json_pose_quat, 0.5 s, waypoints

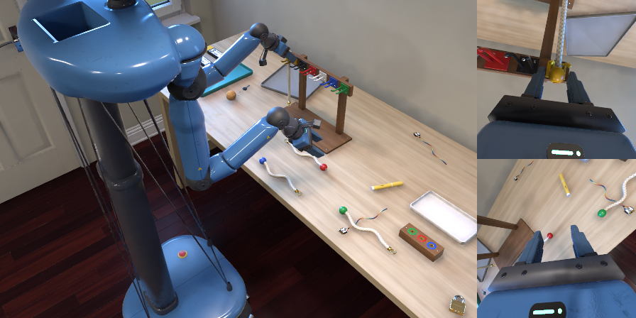R 478 -350 226, 63 -21 -74, -59 -76 -28, 55. L 740 103 290, 68 -1 -73, 2 100 0, 44. Base. Camera -428 -1221 1288, 41 63 -66, 80 -60 -7
{"right": {"position": [0.478, -0.350, 0.226], "rotation": [0.020, -0.867, 0.347, -0.357], "gripper": 0.055}, "left": {"position": [0.740, 0.103, 0.290], "rotation": [0.367, 0.008, 0.930, -0.004], "gripper": 0.044}, "base": [0.000, 0.000, 0.000]}

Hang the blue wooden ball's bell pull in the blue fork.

{"left": {"position": [0.731, 0.104, 0.297], "rotation": [0.367, 0.004, 0.930, -0.002], "gripper": 0.055}}
